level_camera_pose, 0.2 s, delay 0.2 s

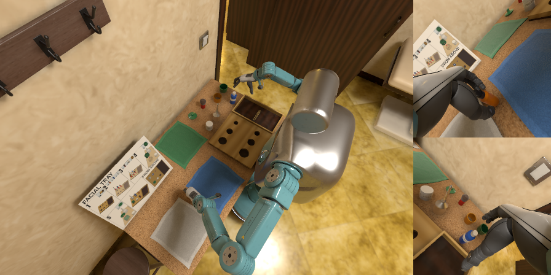R 242 1019 875, 0 100 0, -88 0 48, 96, tips 15 -12 123, 21 106 124, 4 106 125. L -54 1162 242, 0 100 -1, 72 -1 -69, 46, tips 15 -16 124, 21 -78 125, 4 -78 125. Base. Camera 1223, 1 89 46, 100 -1 0
R561755469500600500412500548096t500500500i500500500m500500500 L487791311500600499572499431046t500500500i500500500m500500500 B500500500

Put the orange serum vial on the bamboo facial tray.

L487794310500600499572499431047t500501500m500501500
